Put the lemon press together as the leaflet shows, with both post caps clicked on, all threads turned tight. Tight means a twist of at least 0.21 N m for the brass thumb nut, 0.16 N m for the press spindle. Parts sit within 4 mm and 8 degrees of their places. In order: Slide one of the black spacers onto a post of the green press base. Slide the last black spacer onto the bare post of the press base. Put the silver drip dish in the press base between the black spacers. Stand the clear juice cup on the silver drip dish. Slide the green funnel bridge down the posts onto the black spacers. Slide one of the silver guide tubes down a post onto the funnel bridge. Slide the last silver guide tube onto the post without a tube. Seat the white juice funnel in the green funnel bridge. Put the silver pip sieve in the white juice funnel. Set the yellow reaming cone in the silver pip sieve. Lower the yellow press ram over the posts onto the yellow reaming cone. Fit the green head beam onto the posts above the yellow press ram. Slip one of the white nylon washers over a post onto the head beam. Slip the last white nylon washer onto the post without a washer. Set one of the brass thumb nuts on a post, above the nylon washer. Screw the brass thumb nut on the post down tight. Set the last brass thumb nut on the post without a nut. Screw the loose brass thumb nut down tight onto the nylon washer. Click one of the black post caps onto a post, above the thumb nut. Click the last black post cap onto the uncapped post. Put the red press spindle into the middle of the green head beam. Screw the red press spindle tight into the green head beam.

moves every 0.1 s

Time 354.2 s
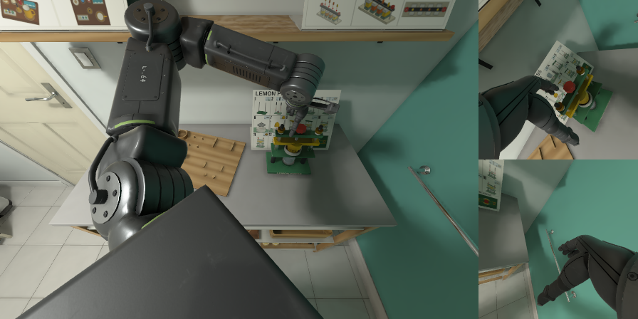C552 R624562266500600500575500567081t513490603i518589604m503590605r489590602l476588586e605519174 L544581350500600500454500411080t513510603i520411604m505410606r492466555l482468550e460524345 E548552

hold
hold
hold
hold
hold
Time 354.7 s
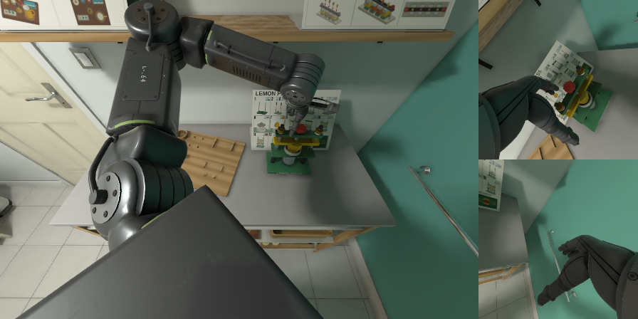C552 R624562266500600500575500567081t513490603i518589604m503590605r489590602l476588586e605519174 L544581350500600500454500411080t513510603i520411604m505410606r492466555l482468550e460524346 E548552

done
